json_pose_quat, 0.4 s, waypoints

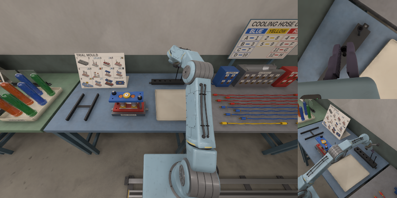R 802 -76 185, 47 -44 -77, -70 -72 -1, 12. Base. Head 0 47. Camera 20 184 617, 68 0 -73, 0 -100 0
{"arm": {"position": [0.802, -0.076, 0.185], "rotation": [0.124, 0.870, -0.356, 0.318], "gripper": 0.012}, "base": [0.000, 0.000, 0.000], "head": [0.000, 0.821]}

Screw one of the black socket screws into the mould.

{"arm": {"position": [0.741, -0.012, 0.276], "rotation": [0.138, 0.843, -0.428, 0.296], "gripper": 0.000}, "base": [0.000, 0.000, 0.001], "head": [-0.002, 0.821]}
